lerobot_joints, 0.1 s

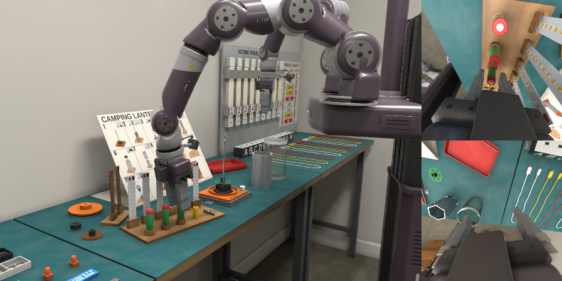R joints 43 21 21 107 0 31 -43, 323 -433 254, 0 0 -100, 0 -100 0, 94. L joints 12 55 30 71 15 34 30, 461 242 66, -11 -17 -98, 83 -56 0, 34. Torso joints 803. Base. Camera 144 1152 407, 25 -95 -18, -97 -25 2
{"right_j1.pos": 43.0, "right_j2.pos": 20.6, "right_j3.pos": 20.6, "right_j4.pos": 107.5, "right_j5.pos": 0.0, "right_j6.pos": 31.3, "right_j7.pos": -43.0, "right_grip.pos": 100, "left_j1.pos": 12.2, "left_j2.pos": 55.0, "left_j3.pos": 29.6, "left_j4.pos": 71.1, "left_j5.pos": 15.2, "left_j6.pos": 33.7, "left_j7.pos": 30.2, "left_grip.pos": 37, "t1.pos": 803.3, "forward.pos": 0.0, "left.pos": 0.0, "turn_left.pos": 0.0}

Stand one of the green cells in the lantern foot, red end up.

{"right_j1.pos": 43.0, "right_j2.pos": 20.7, "right_j3.pos": 20.6, "right_j4.pos": 107.4, "right_j5.pos": 0.0, "right_j6.pos": 31.4, "right_j7.pos": -43.0, "right_grip.pos": 100, "left_j1.pos": 12.2, "left_j2.pos": 55.1, "left_j3.pos": 29.6, "left_j4.pos": 71.0, "left_j5.pos": 15.1, "left_j6.pos": 33.7, "left_j7.pos": 30.2, "left_grip.pos": 0, "t1.pos": 803.3, "forward.pos": 0.0, "left.pos": -0.1, "turn_left.pos": 0.0}
